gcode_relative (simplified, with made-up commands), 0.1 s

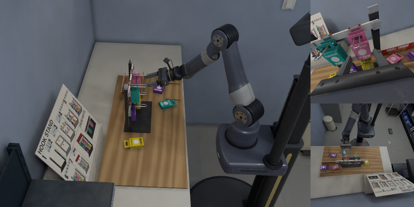R 547 -272 222, 94 0 -33, 0 -100 0, 66. Base. Camera 498 1147 1277, 0 -76 -65, -100 -2 3

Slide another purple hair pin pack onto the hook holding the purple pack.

G91 G1 X0.0 Y0.8 Z0.2
M100 (base) 0.0 -4.3 0.0
